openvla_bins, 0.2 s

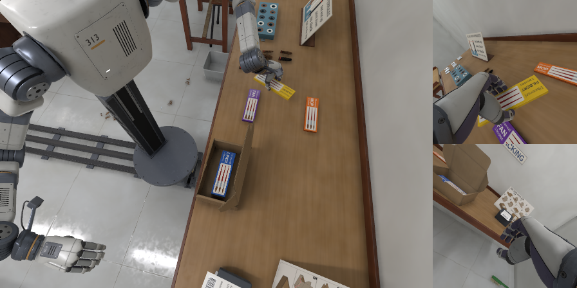R -352 307 644, 36 45 82, 91 0 -41, 21, tips 15 29 124, 21 64 126, 4 64 126, -13 65 122, -27 67 109. L 250 -267 963, 23 49 84, -66 71 -24, 50, tips 15 -17 124, 21 -81 125, 4 -82 125, -13 -82 122, -27 -78 109. Base. Camera 1676, -3 -42 -90

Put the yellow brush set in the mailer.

128 128 128 128 128 128 55 128 128 128 128 128 128 128 128 128 128 128 128 128 128 128 106 141 121 129 139 155 92 128 128 128 128 128 128 128 128 128 128 128 128 128 128 128 128 128 128
